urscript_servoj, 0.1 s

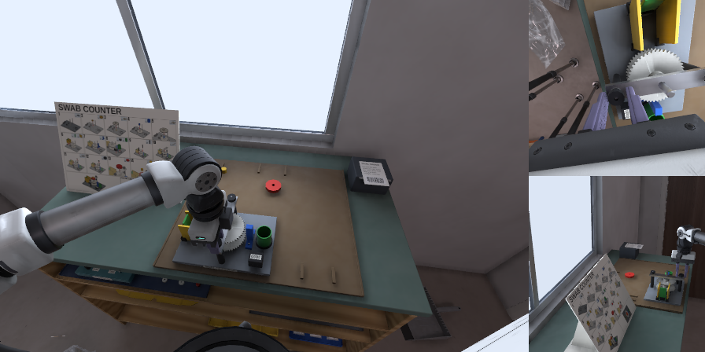R joints -67 101 82 139 77 87 44, 551 -20 117, 0 0 -100, 90 -43 0, 30. Torso joints 619. Base. Head -20 43. Camera 248 -28 595, 68 -25 -69, -34 -94 0
servoj([-1.1761, 1.7555, 1.4309, 2.4270, 1.3409, 1.5205, 0.7601])
rq_move(186)
set_torso([0.619])
set_base([0.000, 0.000, 0.0000])
set_head([-0.3495, 0.7579])

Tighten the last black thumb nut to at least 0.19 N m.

servoj([-1.1860, 1.8109, 1.4495, 2.4286, 1.3197, 1.4644, 0.2596])
set_head([-0.3518, 0.7575])
